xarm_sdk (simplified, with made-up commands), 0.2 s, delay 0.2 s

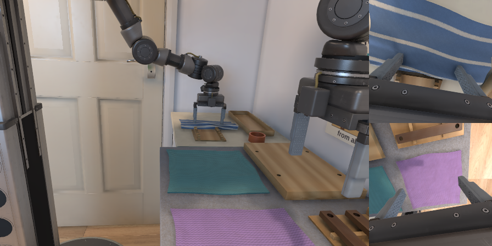R 519 -402 180, 0 0 -100, 0 -100 0, 110. L 533 293 27, 0 0 -100, 100 -9 0, 108. Base. Camera 267 -686 335, 15 94 -30, 99 -15 5
right.set_servo_cartesian([519.3, -401.5, 179.6, -180.0, 0.0, 0.0])
right.set_gripper_position(850)
left.set_servo_cartesian([533.4, 292.9, 27.2, -180.0, 0.0, 85.0])
left.set_gripper_position(838)
base.move(0.0, 0.0, 0.0)

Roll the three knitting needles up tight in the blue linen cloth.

right.set_servo_cartesian([519.3, -401.6, 179.7, -180.0, 0.0, 0.0])
left.set_servo_cartesian([531.5, 266.0, 38.1, -179.9, 0.0, 85.0])
base.move(-0.1, 0.0, 0.0)
